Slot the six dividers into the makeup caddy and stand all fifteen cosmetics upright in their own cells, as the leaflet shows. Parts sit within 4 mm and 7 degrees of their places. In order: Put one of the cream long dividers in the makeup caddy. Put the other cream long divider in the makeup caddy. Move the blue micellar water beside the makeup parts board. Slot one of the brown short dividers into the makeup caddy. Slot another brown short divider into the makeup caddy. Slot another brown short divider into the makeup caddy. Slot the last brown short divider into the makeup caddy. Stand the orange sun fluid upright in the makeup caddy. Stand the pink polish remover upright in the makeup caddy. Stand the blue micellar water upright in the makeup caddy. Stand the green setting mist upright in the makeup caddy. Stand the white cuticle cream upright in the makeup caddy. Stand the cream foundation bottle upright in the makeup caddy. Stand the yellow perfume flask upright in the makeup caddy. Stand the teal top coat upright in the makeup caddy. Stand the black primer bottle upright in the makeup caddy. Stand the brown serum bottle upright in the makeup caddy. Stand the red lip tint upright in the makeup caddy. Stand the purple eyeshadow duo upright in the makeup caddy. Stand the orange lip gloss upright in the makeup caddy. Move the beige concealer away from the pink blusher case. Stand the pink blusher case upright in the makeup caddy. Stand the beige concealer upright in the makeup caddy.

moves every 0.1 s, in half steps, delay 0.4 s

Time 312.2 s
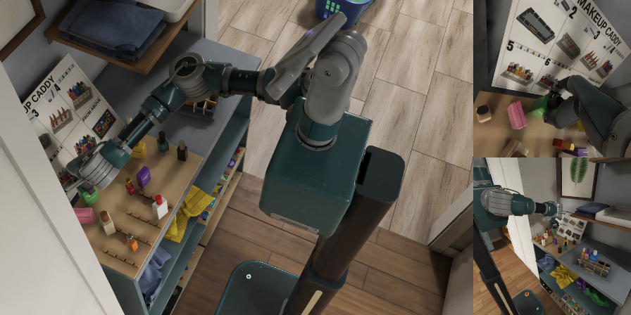C557 R412803419500600501432500573033t515522624i524570625m507570625r490542557l478542551e487729455

R588430525500496500500e534458571
R593440533500492497500
R593452546500490497500
R591466560500488497500
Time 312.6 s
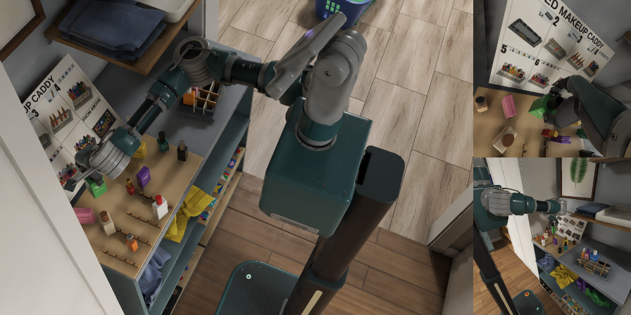C557 R421790420499600501431499572033t515522624i524570625m507570625r490542556l478542551e490724463

R586480574502488499500e587480583
R582488582502488499500e598476580
R575494584499490498500e610480576
R571496587499490498500e618482567
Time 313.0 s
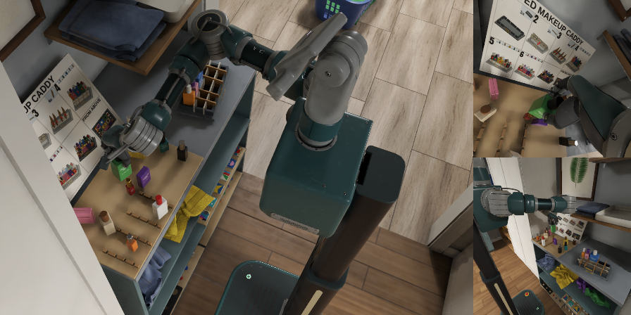C557 R440779429500600500427499569033t515522624i524570625m507570625r490542556l478542551e499717479

R570498590500492497500e627484559
R569498591502492499500e630482546
R567498592500494500500e637482536
R564496592500494500500e638484523
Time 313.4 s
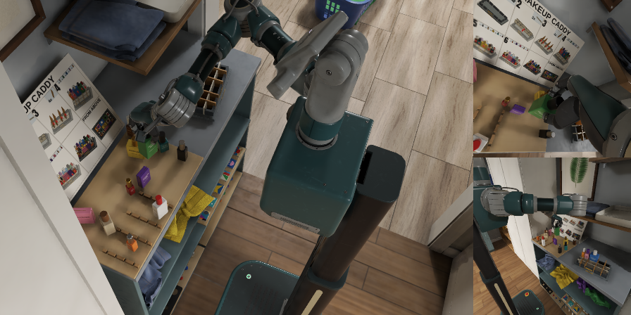C557 R456777446500600500422500562033t515522624i524570625m507570625r490542556l478542551e519712496

R564496592500494500500e640484512
R564498595502494499500
R564496595500494500500
R561494594500494500500
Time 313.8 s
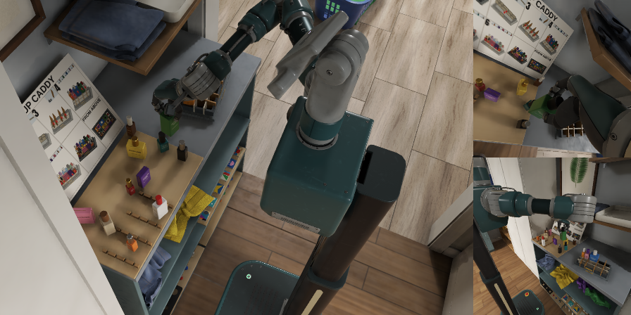C557 R470777466501600500419500558033t515522624i524570625m507570625r490542556l478542551e546709506

R559496595500494500500
R558498597500494500500
R556500600500494500500
R556500600503492500500
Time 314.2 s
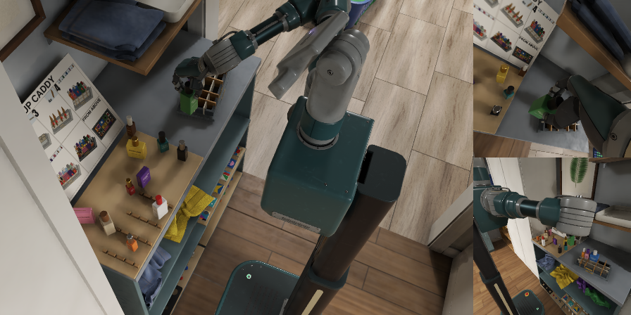C557 R484776486501600500416501554033t515522624i524570625m507570625r490542556l478542551e574706507

R551500601503492500500
R547500602500490500500
R535502606500488500500
R521508608502484499500
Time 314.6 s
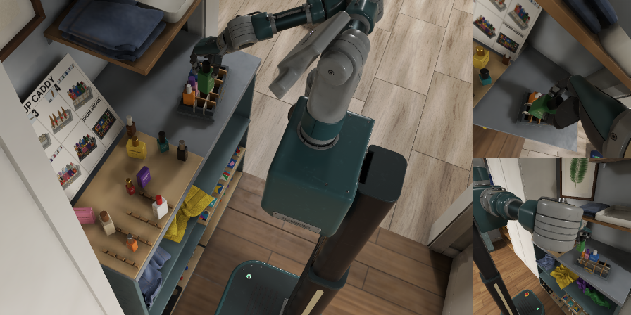C557 R497777510501600500413501549033t515522624i524570625m507570625r490542556l478542551e597704500

R490516599503480500500
R452528577503474500500
R427538546502474499500t502515496i500493498m499492497r500501500
R422546515502478499500e405516532
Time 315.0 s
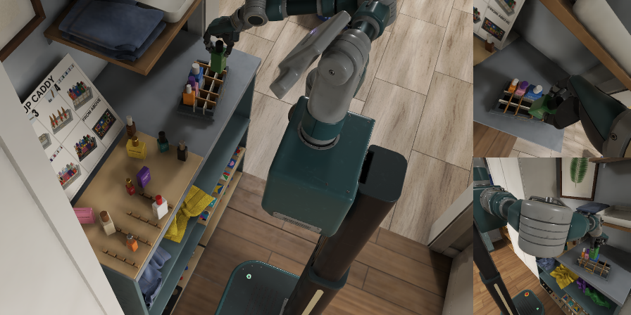C557 R504778533501600500409501542033t515522624i524570625m507570625r490542556l478542551e600703499

R442548498502486499500e426508521
R473542493e453508510
R495528494
R505514494
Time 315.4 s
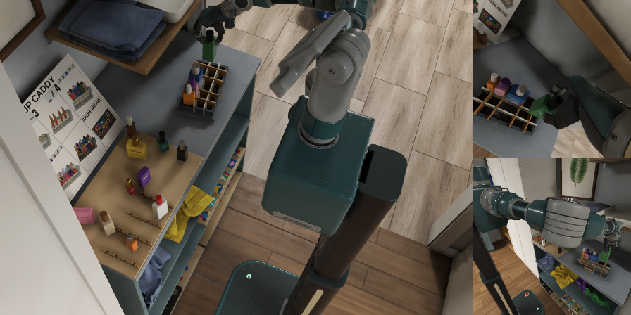C557 R492786545502600500403502526033t516522624i524570625m506570625r490543556l478542551e583706505

R502500496501500502500
hold
hold
hold
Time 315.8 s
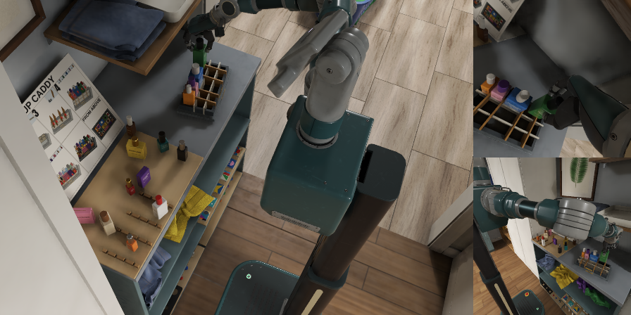C557 R488792544502600501403501523033t516522624i524570625m506569625r490543556l478542551e577707506

hold
R501496492
hold
hold
hold
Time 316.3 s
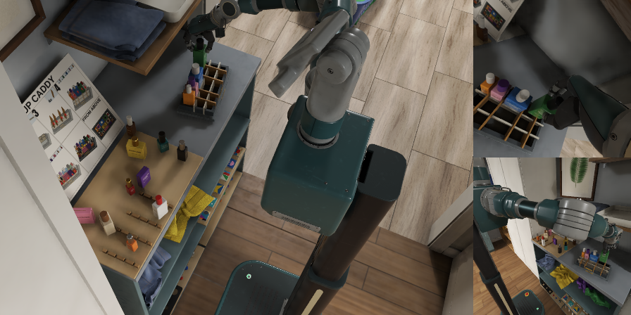C557 R488793544501600501403501523033t516522624i524570625m506569625r490543556l478542551e577707506

R499496496
hold
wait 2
R503500490
R502504486500498500500
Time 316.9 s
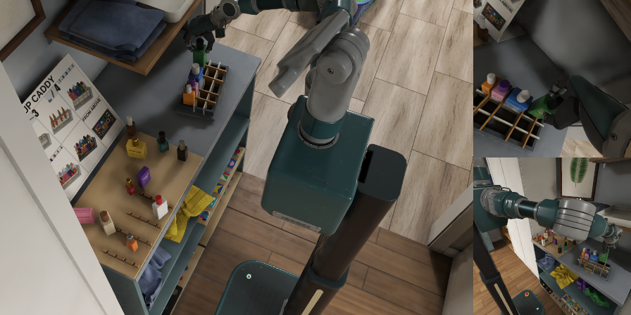C557 R488792544501600501403501523033t516522624i524570625m506569625r490543556l478542551e577707506

R501504487
R500500493
hold
hold
hold
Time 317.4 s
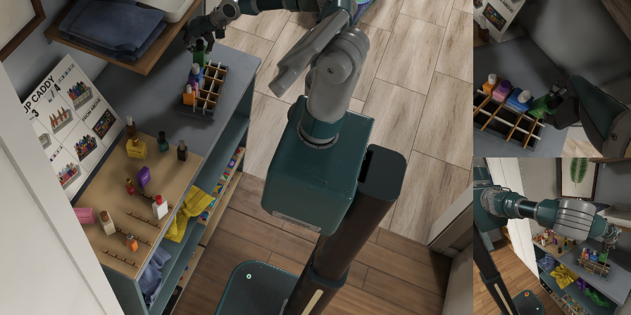C557 R488793543501600501403501523033t516522624i524570625m506569625r490543556l478542551e577707506

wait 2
R502498496498500501500
Rt500515497i499493499
R500502497
R499506496
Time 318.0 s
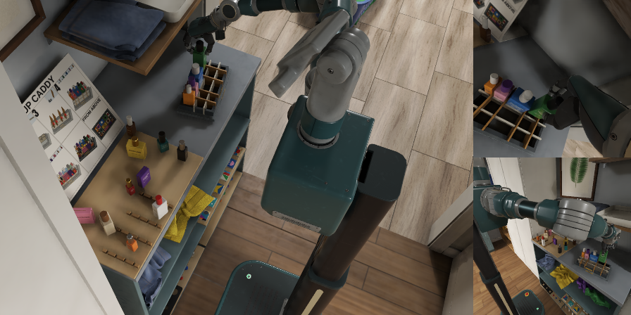C557 R488793543501600501403501522033t516522624i524570625m506569625r490543556l478542551e577707506

R501510494
R502510496
R502510496
R501510494
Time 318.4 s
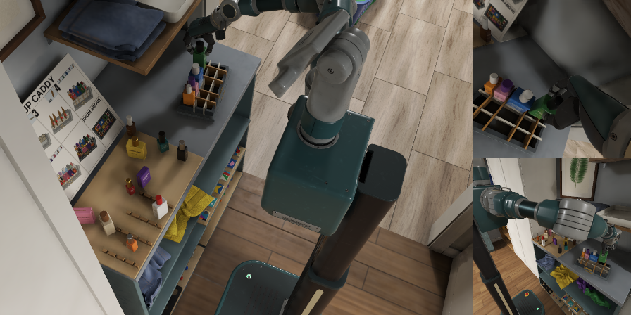C557 R488794543501600500403501522033t515522624i524570625m506569625r490543556l478542551e577707506

R501510494
R502510496
R502508496
R504506495
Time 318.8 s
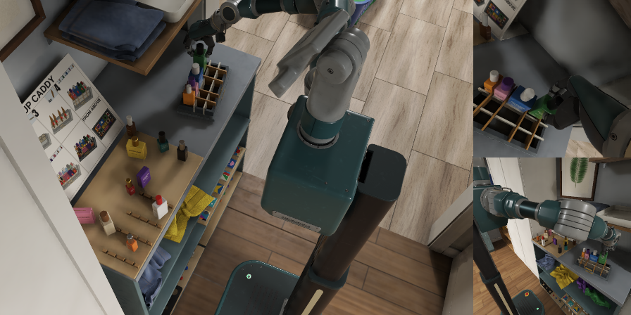C557 R488797543501600500402501522033t515522624i524570625m506569625r490543556l478542551e576708507

R504504495
R505504494
R504506495
R502512496
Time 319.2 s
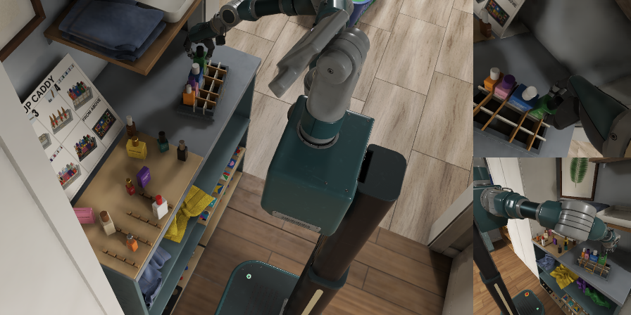C557 R488800543501600500402501522033t515522624i524570625m506569625r490543556l478542551e575709507

R499520496
R499526496
R499522496
R500512497500502500500
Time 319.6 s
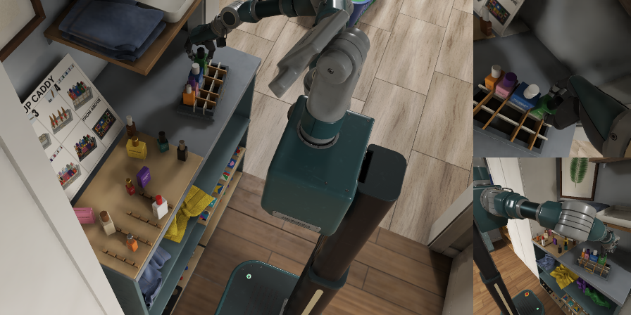C557 R489801543501600500403501522033t515522624i524570625m506569625r490543556l478542551e575709507

hold
R501498494500500500500
hold
hold
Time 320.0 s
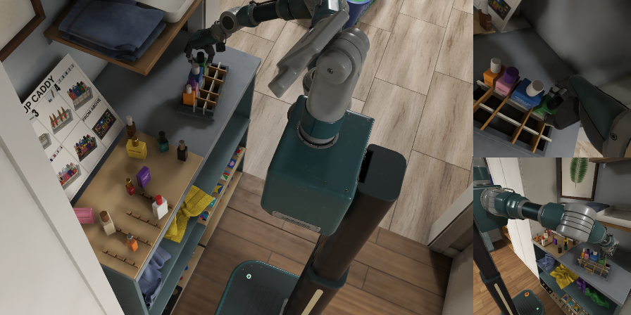C557 R489807543501600500403501523033t515522624i524570625m506570625r490543556l478542551e572712507

Rt501511498i499495499m500494498
Rt500504500i500498500m500498500
R501496494t500499500i500501500m500501500
R501492494t500499500i500501500m500501500
R501478494t500498500i500502500m500502500
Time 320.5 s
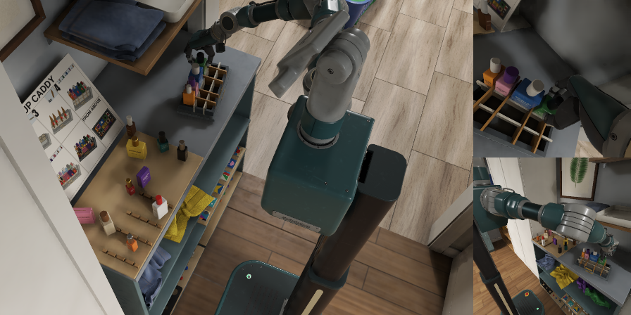C557 R489807543501600500403501523033t515522624i524570625m506570625r490543556l478542551e572712507

R499460488500498500500t500498500i500503500m500502500
R498440474500494500500t500495500i500507500m500506500r500499501l500499501
R495428456500492500500t500495500i500507500m500507500r500500503
R489432431500486500500r500498506l500499504
R483446409500480500500r500499504l500499504
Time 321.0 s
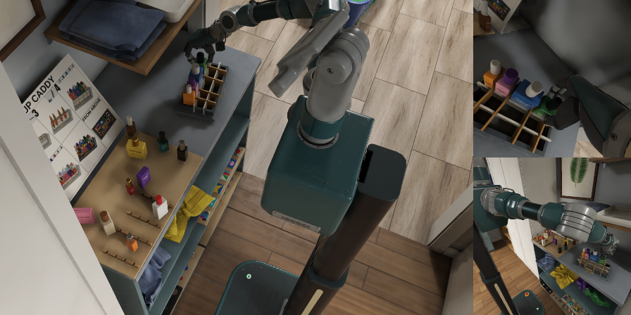C557 R488804543501600500403501522038t515519624i524572626m506572625r490543556l478542551e572711507

R481464395500476500500m500501500r500497504l501499506
R480478391500476500500r500498504
R479488386500474500500l501499504
R479496386500474500500l500500502
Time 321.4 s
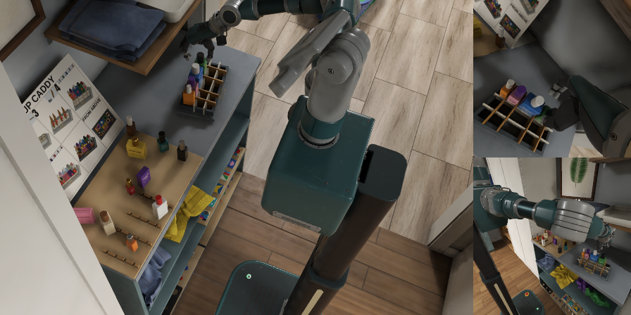C557 R487791532501600500401501514049t514514624i524579626m506579625r490542560l478540553e579707506

R481500385500474500500r500501501e477500506
R481500385498474501500r500501501e473498507
R479498386498476501500
R479500386499476498500
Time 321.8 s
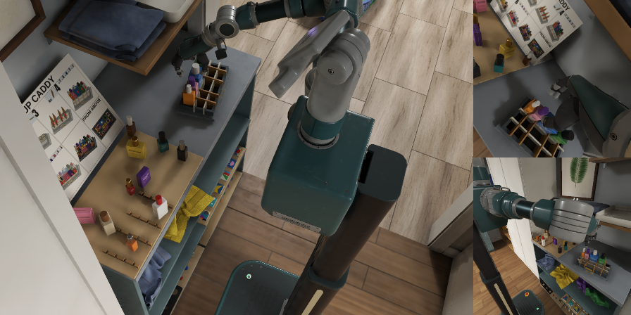C557 R482787510501600501400501497050t515514624i524579626m506579625r490539565l479539559e581706506

R482500387499474498500
R481500388500474500500
R481500388500474500500
R481500385500474500500e435508503
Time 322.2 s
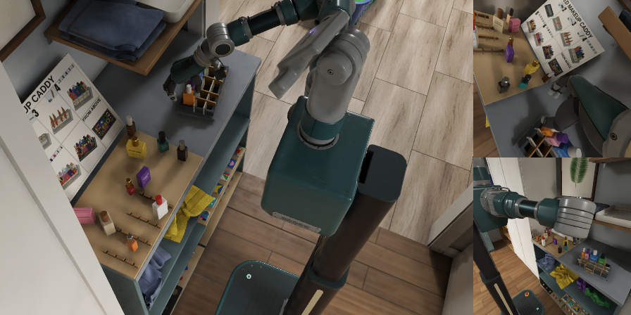C557 R477788485501600501403501477050t515514624i524579626m506579625r490540566l479539559e574707507

R481498385498476501500e427506498
R481498388498476501500
R481500388500474500500
R481502388500474500500
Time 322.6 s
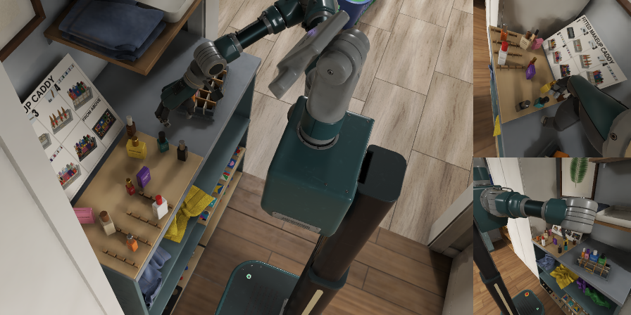C557 R474788465501600501408501461050t515514624i524579626m506579625r490540566l479539559e565708508

R482504387500474500500
R483512389500476500500e408518473
R481526392500476500500
R483540401498478501500
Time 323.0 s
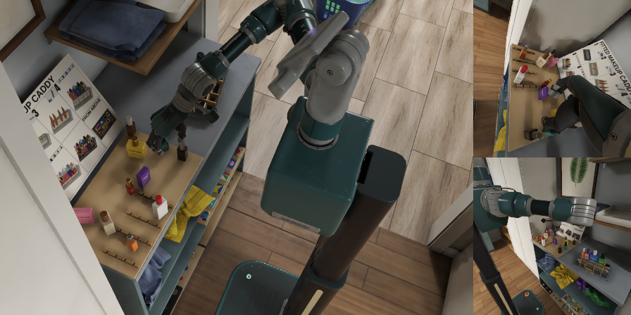C557 R469788442501600501417501445050t515514624i524579626m506579625r490540566l479539559e549711507

R488554422498484501500
R494562447498488501500
R497556472
R501544487
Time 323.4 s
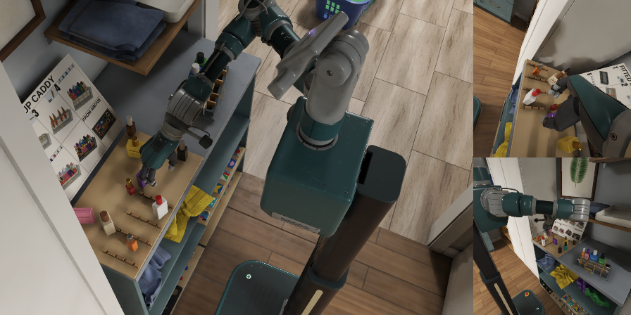C557 R465792419501600501428501431050t515514624i524579626m506579625r490540566l479539559e529715500

R501524494
hold
hold
hold
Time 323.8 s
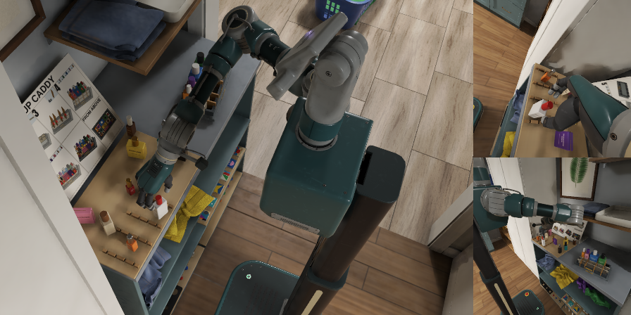C557 R463804410501600500433501426050t515514624i524579626m506579625r490540566l479539559e519724494

hold
hold
R503500500
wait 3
R500500497
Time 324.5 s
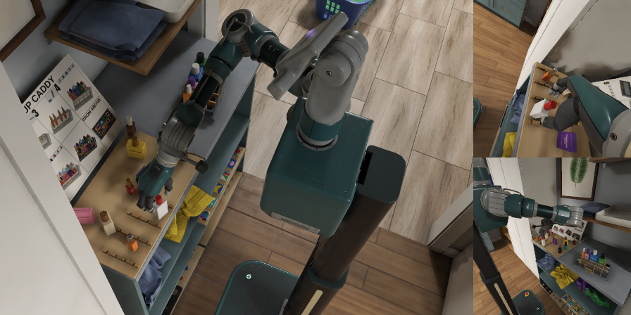C557 R463806410500600500433500426050t515514624i524579626m506579625r490540566l479539559e519727493

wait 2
R502508496503498500500
R505516496
R503524498
R502528499
R502520496
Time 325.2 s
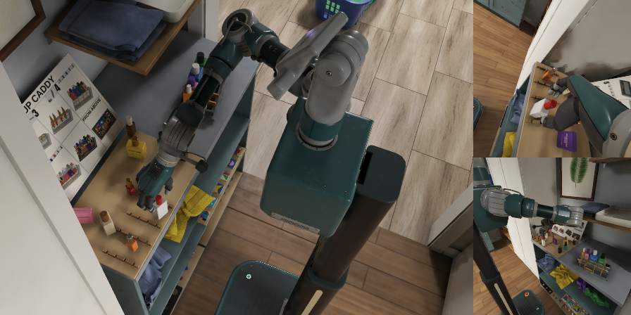C557 R464806410500600500433500426050t515514624i524579626m506579625r490540566l479539559e519727493

hold
hold
R500500497
Rt500503500i500497500m500497500
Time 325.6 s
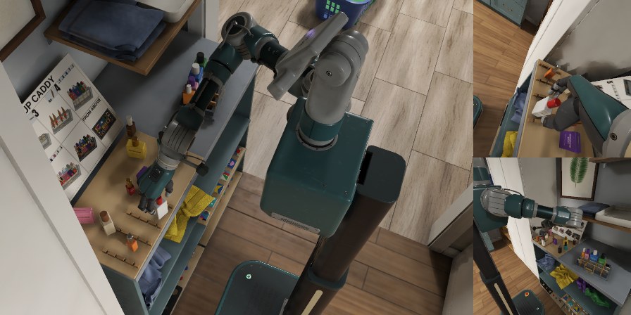C557 R464810410500600501434501425050t515514624i524579626m506579625r490540566l479539559e519729492

Rt500505500i500495500m500495500
Ri500494500m500495500
Rt500505500i500494500m500495500
Rt500504500i500494500m500495500
Rt500504500i500494500m500495500
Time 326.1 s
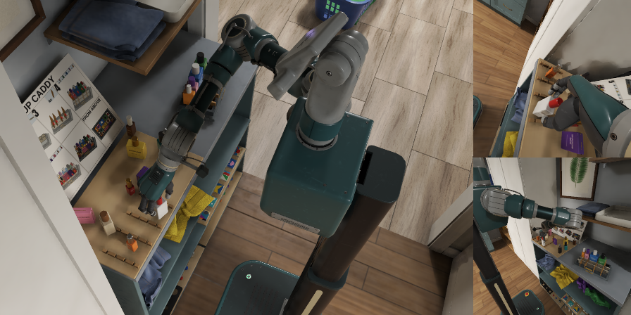C557 R464811410500600501434501425048t515515624i524578626m506578625r490540566l479539559e519730492

Rt500504500i500496500m500495500
Rt500502500m500499500
Rt501507499i499496499m500498499r500500499
Rt501513497i499494498m500495498r500500497l500500497
